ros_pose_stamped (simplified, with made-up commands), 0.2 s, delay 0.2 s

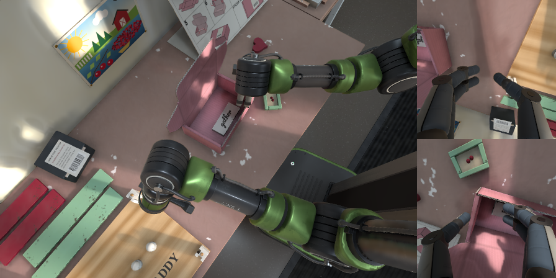R 464 -72 101, 5 -5 -100, -30 95 -7, 57, tips 0 -38 145, 12 37 147, -12 37 147. L 519 293 138, 12 -22 -97, 9 97 -21, 24, tips 0 21 145, 12 -20 146, -12 -20 147. Base. Camera 358 321 826, 18 -27 -95, -89 -46 -3
right_pose: {position: {x: 0.4644, y: -0.0715, z: 0.1015}, orientation: {x: -0.150, y: 0.988, z: -0.030, w: 0.022}}
right_gripper: {position: 0.0571}
right_thumb: {thumb_x: 0.0000, thumb_y: -0.0375, thumb_z: 0.1454}
right_index: {index_x: 0.0115, index_y: 0.0367, index_z: 0.1468}
right_middle: {middle_x: -0.0115, middle_y: 0.0367, middle_z: 0.1466}
left_pose: {position: {x: 0.5192, y: 0.2932, z: 0.1382}, orientation: {x: 0.037, y: 0.991, z: -0.108, w: 0.066}}
left_gripper: {position: 0.0245}
left_thumb: {thumb_x: 0.0000, thumb_y: 0.0215, thumb_z: 0.1455}
left_index: {index_x: 0.0115, index_y: -0.0202, index_z: 0.1463}
left_middle: {middle_x: -0.0115, middle_y: -0.0200, middle_z: 0.1465}
base: {forward: 0.0000, left: 0.0000, turn_left: 0.000}

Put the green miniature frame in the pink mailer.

right_pose: {position: {x: 0.4270, y: -0.1008, z: 0.1036}, orientation: {x: -0.201, y: 0.979, z: -0.018, w: 0.011}}
right_gripper: {position: 0.1023}
right_thumb: {thumb_x: 0.0000, thumb_y: -0.0604, thumb_z: 0.1454}
right_index: {index_x: 0.0115, index_y: 0.0595, index_z: 0.1468}
right_middle: {middle_x: -0.0115, middle_y: 0.0594, middle_z: 0.1466}
left_pose: {position: {x: 0.5189, y: 0.2936, z: 0.1388}, orientation: {x: 0.037, y: 0.991, z: -0.108, w: 0.066}}
left_thumb: {thumb_x: 0.0000, thumb_y: 0.0221, thumb_z: 0.1454}
left_index: {index_x: 0.0115, index_y: -0.0201, index_z: 0.1464}
left_middle: {middle_x: -0.0115, middle_y: -0.0199, middle_z: 0.1466}
base: {forward: 0.0000, left: 0.0002, turn_left: 0.000}
